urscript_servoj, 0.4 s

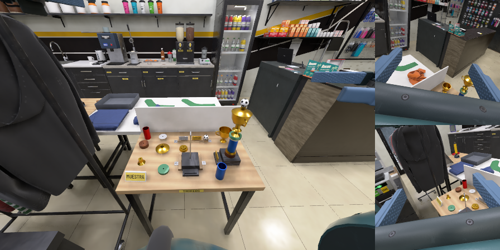R joints 11 52 57 128 -54 83 -7, 293 -308 491, 56 82 -7, 82 -57 -3, 110. L joints 150 -14 137 78 116 93 -94, 576 163 636, 55 -84 -7, -84 -55 -3, 110. Torso joints 394. Base. Camera 116 -15 559, 81 -14 -57, -17 -99 0
servoj([0.1974, 0.9008, 0.9983, 2.2378, -0.9500, 1.4408, -0.1302]) # right
rq_move(0) # right
servoj([2.6140, -0.2519, 2.3838, 1.3577, 2.0262, 1.6307, -1.6392]) # left
rq_move(0) # left
set_torso([0.394])
set_base([0.000, 0.000, 0.0000])

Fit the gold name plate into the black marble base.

servoj([0.2640, 0.9517, 0.7986, 2.1655, -0.9253, 1.3406, -0.2133]) # right
rq_move(16) # right
set_base([0.000, 0.000, 0.0001])
